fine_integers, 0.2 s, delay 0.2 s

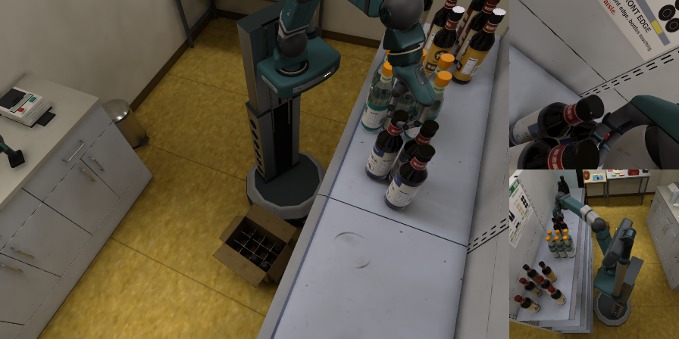R 627 -99 1501, -8 -25 -96, 97 18 -13, 20, tips 15 29 124, 22 69 126, 4 59 122. Base. Camera 900 -599 2104, -49 21 -85, 53 84 -10
62691,-9851,150078,19106,23384,-3757,2031,1455,2884,12390,2154,6899,12563,372,5930,12223,0,0,0

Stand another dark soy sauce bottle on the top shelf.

62710,-9675,149513,19192,23376,-3684,482,1877,5413,11474,2055,4199,11463,431,5866,12190,0,-4,1
